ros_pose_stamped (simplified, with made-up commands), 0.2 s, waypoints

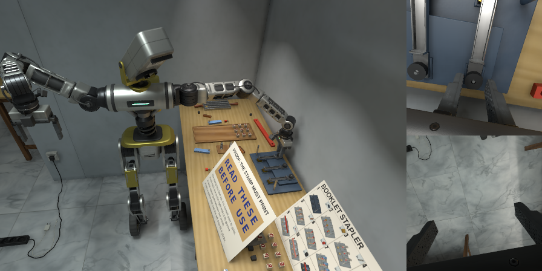R 317 -340 421, 0 0 -100, 0 100 0, 110. L 138 732 65, 0 0 -100, -100 4 0, 31. Base. Camera 1096 109 1009, -77 14 -63, 15 99 4
right_pose: {position: {x: 0.3168, y: -0.3404, z: 0.4211}, orientation: {x: 0.000, y: -1.000, z: 0.000, w: 0.000}}
right_gripper: {position: 0.1100}
left_pose: {position: {x: 0.1383, y: 0.7323, z: 0.0647}, orientation: {x: -0.691, y: 0.723, z: 0.001, w: 0.002}}
left_gripper: {position: 0.0312}
base: {forward: 0.0000, left: 0.0000, turn_left: 0.000}

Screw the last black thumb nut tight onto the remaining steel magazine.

right_pose: {position: {x: 0.3168, y: -0.3403, z: 0.4210}, orientation: {x: 0.000, y: -1.000, z: 0.000, w: 0.000}}
left_pose: {position: {x: 0.1383, y: 0.7323, z: 0.0617}, orientation: {x: -0.831, y: 0.556, z: 0.001, w: 0.002}}
